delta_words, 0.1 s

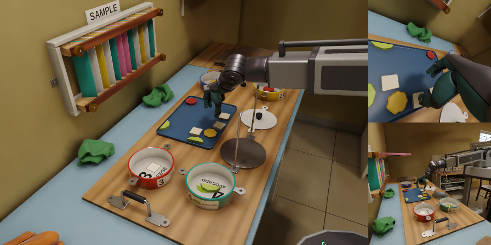R 89 556 856, 0 100 0, -35 0 94, 54, tips 15 13 122, 24 82 123, 6 82 123, -8 31 78, -18 32 70. Base. Camera 640, -1 58 81, 100 2 0

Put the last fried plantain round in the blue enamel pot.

R left 6 down 11 near 44 cw 3 open 1t500500500i500500500m500500500r500500500l500500500 B500500500
